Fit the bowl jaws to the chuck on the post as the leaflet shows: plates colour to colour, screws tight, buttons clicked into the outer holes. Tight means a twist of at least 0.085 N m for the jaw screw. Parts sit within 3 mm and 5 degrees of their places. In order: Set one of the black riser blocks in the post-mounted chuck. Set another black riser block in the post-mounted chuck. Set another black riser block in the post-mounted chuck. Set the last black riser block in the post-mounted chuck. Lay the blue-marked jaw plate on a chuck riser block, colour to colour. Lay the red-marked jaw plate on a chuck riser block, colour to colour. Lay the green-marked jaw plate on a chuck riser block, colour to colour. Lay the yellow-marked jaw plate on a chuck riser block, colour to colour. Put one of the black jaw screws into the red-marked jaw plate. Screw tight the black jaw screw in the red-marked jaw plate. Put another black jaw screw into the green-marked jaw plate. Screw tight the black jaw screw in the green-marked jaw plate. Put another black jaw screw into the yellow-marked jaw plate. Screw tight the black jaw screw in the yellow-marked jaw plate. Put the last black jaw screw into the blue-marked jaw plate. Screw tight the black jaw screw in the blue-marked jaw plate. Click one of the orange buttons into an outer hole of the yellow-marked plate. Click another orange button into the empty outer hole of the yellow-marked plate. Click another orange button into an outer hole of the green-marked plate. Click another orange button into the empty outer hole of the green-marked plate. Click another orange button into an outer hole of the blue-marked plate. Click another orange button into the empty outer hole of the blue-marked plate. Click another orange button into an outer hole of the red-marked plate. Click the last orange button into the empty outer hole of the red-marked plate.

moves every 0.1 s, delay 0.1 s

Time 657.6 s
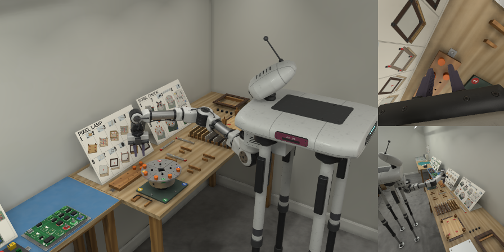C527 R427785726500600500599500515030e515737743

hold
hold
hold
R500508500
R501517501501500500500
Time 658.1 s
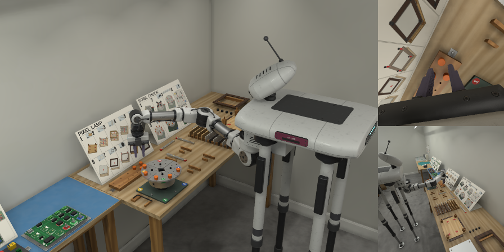C527 R427786726500600500599500515030e515738743

R501524501
R501523501
R501520500
R501514500
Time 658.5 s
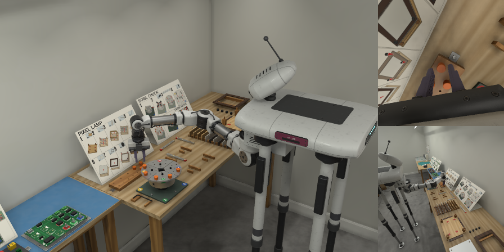C527 R428796726500600500599500515030e515742745

R500508500
hold
hold
R500500499500500500470
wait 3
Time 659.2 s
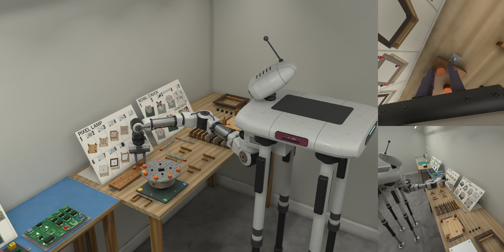C527 R428798726500600500599500515030e515743745

hold
hold
hold
hold
R500490500
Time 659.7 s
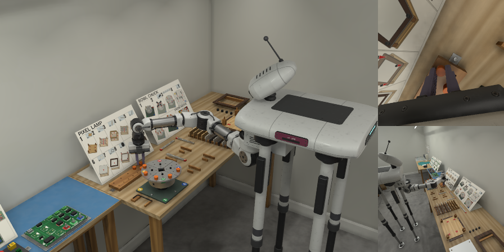C527 R428798726500600500599500515019e515743745

R500479500
R500466500
R501459499
R506452496
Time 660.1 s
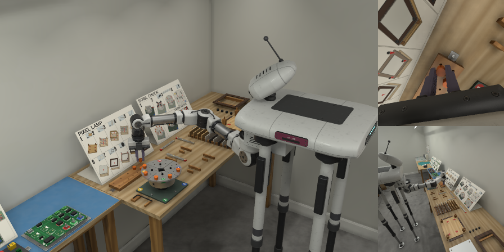C527 R428788726500600500599500515019e515737744

R512450491e505479498
R519454486e511481502
R526463481e516482505
R534474475
